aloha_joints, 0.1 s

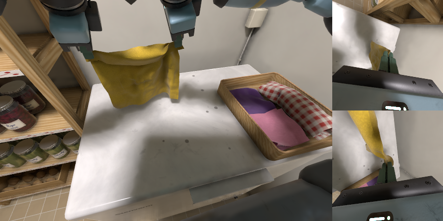R joints 146 27 -88 96 81 -103 -21, 575 -152 246, 47 -23 -85, 87 -2 49, 2. L joints 150 19 -91 92 -93 95 -18, 572 76 244, 48 12 -87, 87 -1 49, 2. Torso joints 341. Base. Camera 212 -21 390, 65 -18 -74, -26 -96 0
[2.610, 0.340, -1.592, 1.608, -1.629, 1.659, -0.310, 0.02, 2.555, 0.479, -1.530, 1.678, 1.421, -1.802, -0.361, 0.02, 0.341, 0.000, 0.000, 0.000]

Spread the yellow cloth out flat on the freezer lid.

[2.590, 0.347, -1.600, 1.643, -1.634, 1.655, -0.283, 0.00, 2.532, 0.490, -1.534, 1.710, 1.422, -1.800, -0.349, 0.01, 0.341, 0.000, 0.000, 0.000]
